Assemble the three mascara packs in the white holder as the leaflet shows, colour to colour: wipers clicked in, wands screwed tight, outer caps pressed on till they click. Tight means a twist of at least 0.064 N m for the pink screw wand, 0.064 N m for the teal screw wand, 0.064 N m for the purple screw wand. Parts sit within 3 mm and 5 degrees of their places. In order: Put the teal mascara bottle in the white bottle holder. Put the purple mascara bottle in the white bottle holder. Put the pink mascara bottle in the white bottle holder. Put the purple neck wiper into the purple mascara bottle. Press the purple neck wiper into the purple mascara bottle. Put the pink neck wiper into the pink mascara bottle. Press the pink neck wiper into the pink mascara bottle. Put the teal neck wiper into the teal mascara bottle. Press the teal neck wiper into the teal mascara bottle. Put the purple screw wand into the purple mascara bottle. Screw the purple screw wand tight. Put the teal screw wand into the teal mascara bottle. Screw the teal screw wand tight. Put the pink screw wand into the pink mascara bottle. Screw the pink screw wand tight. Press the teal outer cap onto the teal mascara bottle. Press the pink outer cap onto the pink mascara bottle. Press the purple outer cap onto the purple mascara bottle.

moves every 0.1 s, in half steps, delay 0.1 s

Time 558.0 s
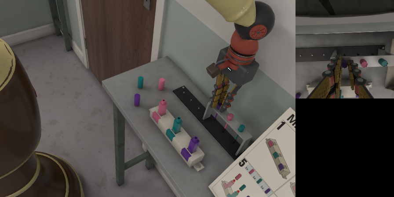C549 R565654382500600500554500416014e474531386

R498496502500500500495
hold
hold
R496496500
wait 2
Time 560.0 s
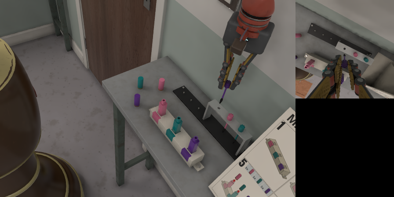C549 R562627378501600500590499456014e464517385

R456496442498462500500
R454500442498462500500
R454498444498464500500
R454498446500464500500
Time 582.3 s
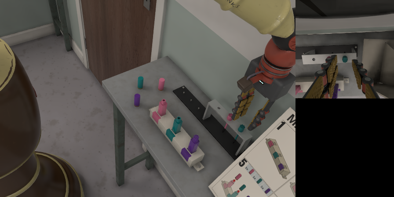C549 R577645363500600500554500416034e479539377

R496528500500500500492
R496534500
R496530500
R496516500
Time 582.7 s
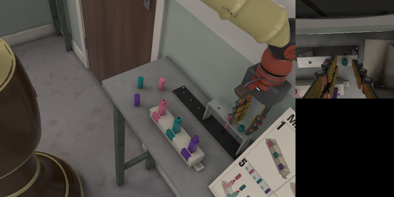C549 R577652363500600500554500416034e480541377

R496504500
hold
R496496500500500500483
hold
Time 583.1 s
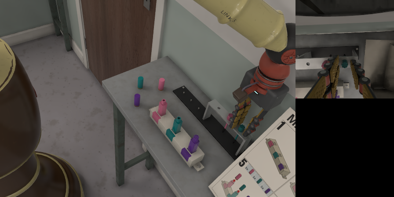C549 R577654363500600500554500416026e481543377

hold
hold
hold
hold
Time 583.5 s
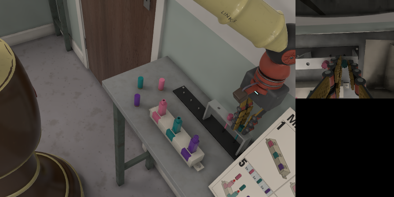C549 R577654363500600500554500416014e481543377

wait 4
R496494502
hold
hold
R496496500
hold
R496492500500498498500
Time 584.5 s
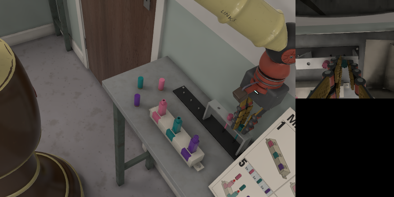C549 R577654363500600500554500416014e481543377

R496474500500490498500
R496452500500482500500
R498428500500472500500
R498416500500464500500
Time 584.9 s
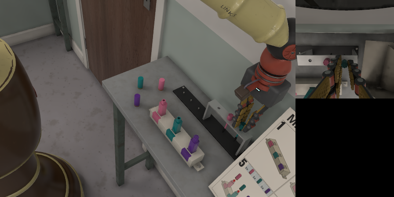C549 R577649363500600500559500419014e479540377

R496410500500462500500
R494414502500462500500
R480426504500462500500
R462444506500462502500
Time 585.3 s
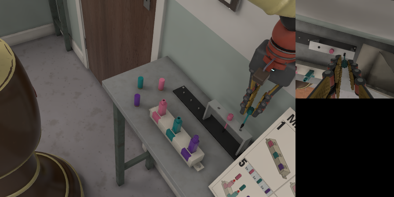C549 R576632363501600500578500438014e476532377

R438468510498462502500
R422486513498462500500
R412496515500464500500
R410496513500464502500
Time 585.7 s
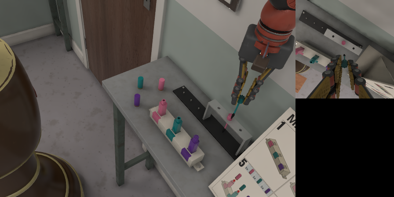C549 R565625365501600499593499462014e466520379

R412498513500462502500
R414500513500462502500
R414500513500462502500
R416502513500464502500
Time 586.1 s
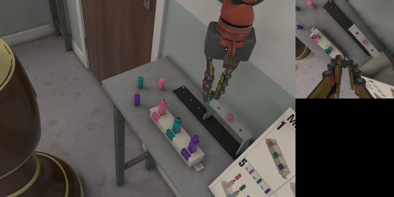C549 R547626368501600500599499488014e454509381

R436510512500472502500
R460520506500484502500
R482518502500492502500
hold
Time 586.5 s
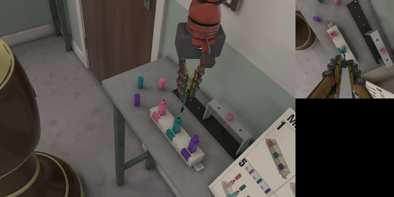C549 R534628370500600500600500509014e446504382

hold
hold
hold
hold
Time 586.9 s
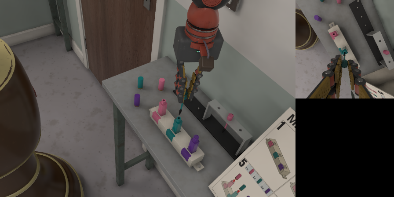C549 R534630370500600500599500510014e446504382

R498506500
R498516500
R498520500
R498518502
